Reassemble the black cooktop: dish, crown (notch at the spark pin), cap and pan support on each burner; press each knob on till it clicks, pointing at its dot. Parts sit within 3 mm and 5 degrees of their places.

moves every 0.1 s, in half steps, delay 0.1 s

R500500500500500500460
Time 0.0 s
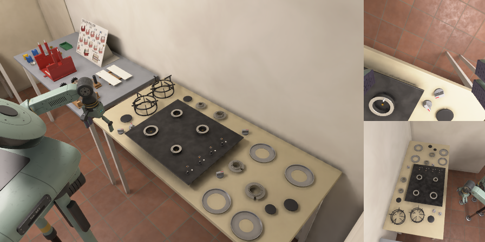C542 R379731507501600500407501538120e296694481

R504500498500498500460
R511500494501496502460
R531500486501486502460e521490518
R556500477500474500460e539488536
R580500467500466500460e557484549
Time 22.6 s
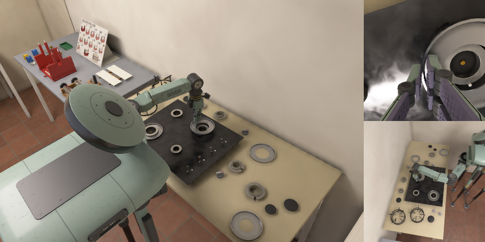C542 R498764552500600500546500411006e422707504

R500512500
R500512500
R500510500
R500510500
R498512501
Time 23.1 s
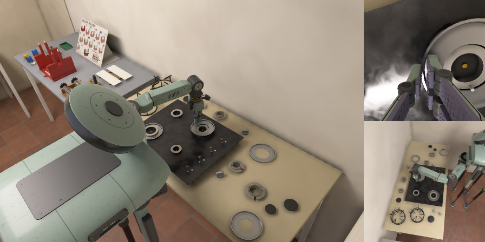C542 R498767552500600500546500411006e421709504

R498512501
R500510500
R500510500
R500512500
R500508500
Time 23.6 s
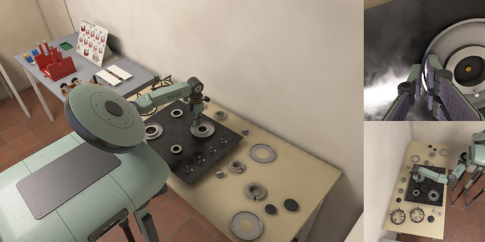C542 R498770552500600500546500411006e421710505

hold
R500502500
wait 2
R500502500498500501514
R500500500
hold
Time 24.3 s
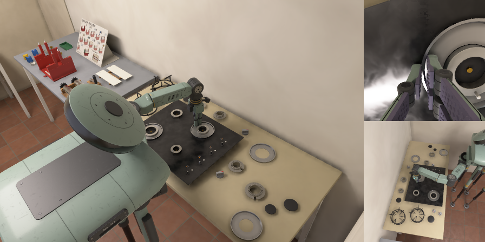C542 R498771552500600500546500411011e421710505

R500496500
R502488499
R504480498
R512472493
R525470487500498500500
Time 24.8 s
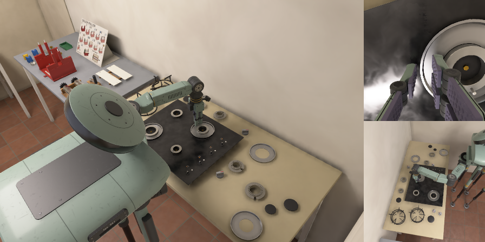C542 R499767551500600500546500411020e422708504

R548480475500494500500
R566492463500492500500
R582500454500492500500
R588500452500492500500
R589500451502490499500
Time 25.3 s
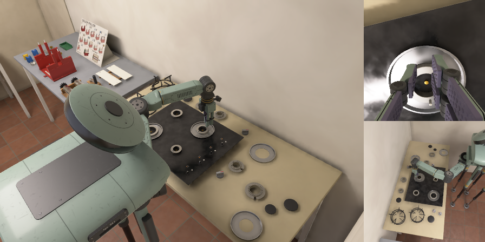C542 R515764542500600500552500414020e431706506

R593500449502490499500
R591500450499490498500
R589498451499490498500
R591500450500492500500
R591500450500492500500
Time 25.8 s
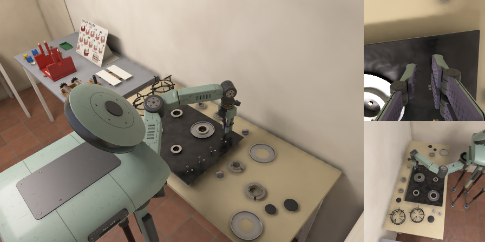C542 R542764527500600500560500420020e454705507

R593500449500490500500
R591500450501490497500
R582508454501492497500
R575518458502492499500
R555530471502494499500
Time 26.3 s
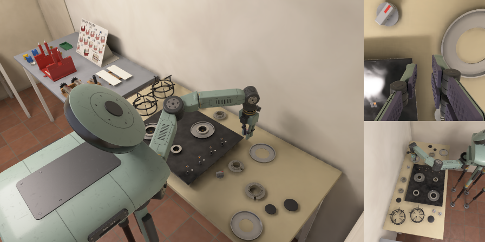C542 R565766514500600500567500425020e476706503

R535536481
R516530492499498498500
R505518497
hold
hold
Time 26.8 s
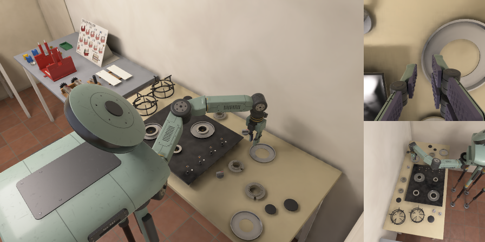C542 R570773511500600500568500427020e480710502

hold
R498504501
R498510501
R500522500
R500532500
R500536500
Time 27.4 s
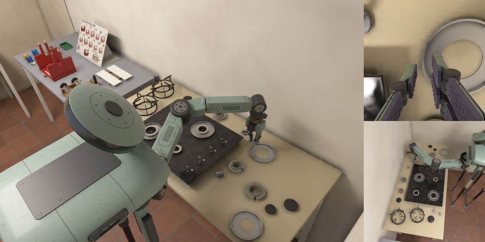C542 R570776512500600500568500427020e480712503

R500534500
R500524500
R500514500
hold
hold
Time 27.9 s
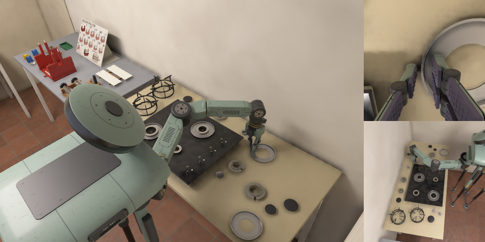C542 R570782512500600500568500427020e480714504

R500500500
hold
R500500500500500500480
hold
hold
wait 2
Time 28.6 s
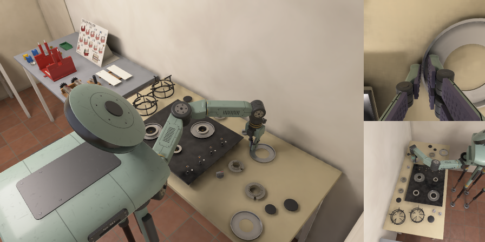C542 R570782512500600500568500427007e480714504

hold
hold
hold
hold
R500492500
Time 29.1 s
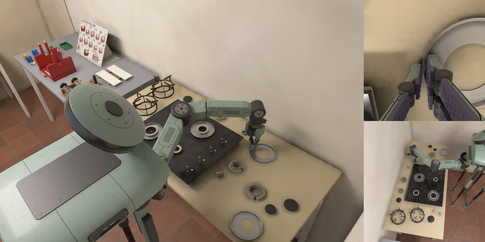C542 R570782512500600500568500427006e480714504

R496480502
R487454509
R474432518
R453424531
R437430540
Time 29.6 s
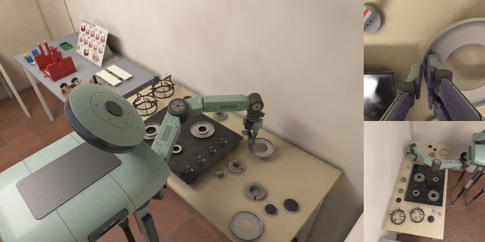C542 R564769516501600500568500426006e474707504

R425444551
R418462554
R414482559
R412494560
R410500561
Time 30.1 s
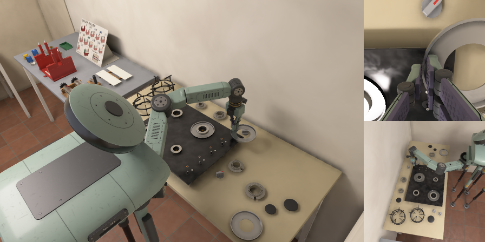C542 R542760531501600500568499426006e454703506

R408502562
R406500563
R410500561
R408500562
R411500558
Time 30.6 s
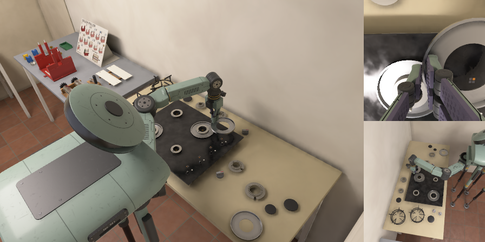C542 R517760548501600500568499426006e437704506

R409500559
R408500562
R408500562
R412500560
R410500561
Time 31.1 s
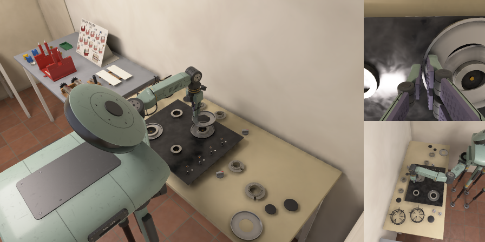C542 R492760565501600500568499426006e425706505

R406500563
R412500560
R410500561
R414504559
R423508552
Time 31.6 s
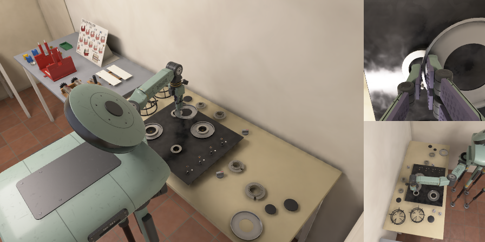C542 R468760582501600500568499427006e421710505

R444512539
R465516523
R481514512501500502500
R494508505
hold
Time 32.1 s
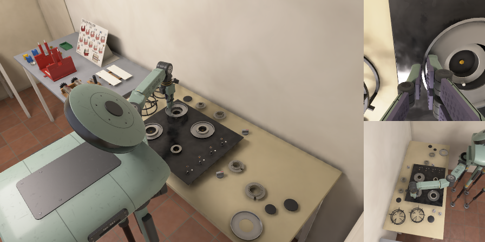C542 R458764588500600500568500426006e422712506

hold
R500500500
hold
R500502500
R499504498
R497508499
R498510501
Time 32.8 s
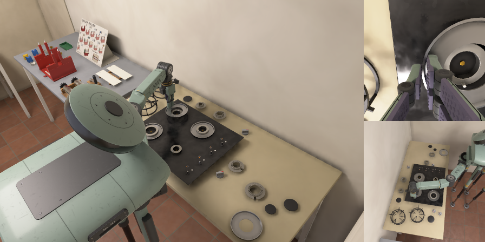C542 R458765588500600500568500427006e422713506

R500510500
R500510500
R500508500
R500508500
R500508500
